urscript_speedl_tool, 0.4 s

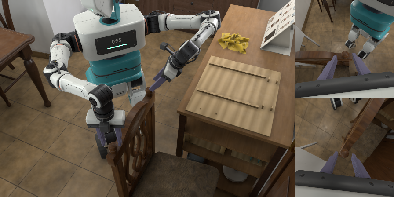R -164 852 576, 0 100 0, 100 0 -5, 52. L 6 835 879, -53 83 17, 30 0 95, 58. Base. Camera 1880, -2 73 69, 100 3 0

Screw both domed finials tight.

speedl(in_tool([0.000, 0.000, 0.000, 0.00, -0.01, -1.07]), a=5) # right
rq_move(152) # right
speedl(in_tool([0.017, -0.001, 0.025, 0.00, -0.66, 0.03]), a=5) # left
rq_move(152) # left
set_base([0.000, 0.000, 0.000])
